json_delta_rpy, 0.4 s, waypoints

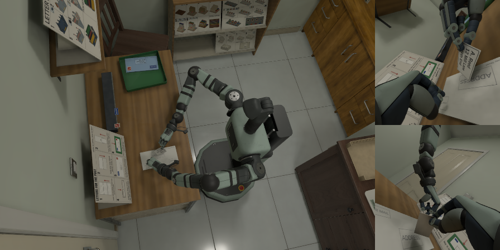R 519 -54 902, 47 53 -71, 47 54 70, 0, tips 13 35 104, 14 45 105, 5 37 56, -8 35 49. L 598 17 867, 25 -24 -94, -66 66 -35, 0, tips 18 -37 68, 14 -40 105, 5 -37 62, -8 -33 56. Base. Camera 587 471 2589, -13 -35 -93, -98 19 7

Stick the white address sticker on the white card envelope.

{"right": {"position": {"x": 1.9, "y": -1.2, "z": 0.2}, "rotation": {"roll": 0.0, "pitch": 0.0, "yaw": -0.1}, "thumb": {"thumb_x": 1.3, "thumb_y": 3.8, "thumb_z": -1.3}, "index": {"index_x": 0.4, "index_y": -3.4, "index_z": -1.2}, "middle": {"middle_x": 0.0, "middle_y": -0.2, "middle_z": -0.8}, "ring": {"ring_x": -0.1, "ring_y": 0.8, "ring_z": -0.7}}, "left": {"position": {"x": 0.2, "y": 0.3, "z": -0.1}, "thumb": {"thumb_x": 0.0, "thumb_y": -0.6, "thumb_z": -0.4}, "index": {"index_x": 0.0, "index_y": 0.2, "index_z": 0.2}, "middle": {"middle_x": -0.1, "middle_y": 0.5, "middle_z": 0.7}, "ring": {"ring_x": 0.0, "ring_y": 0.0, "ring_z": -0.1}}, "base": {"forward": -0.1, "left": 0.0, "turn_left": 0.0}}
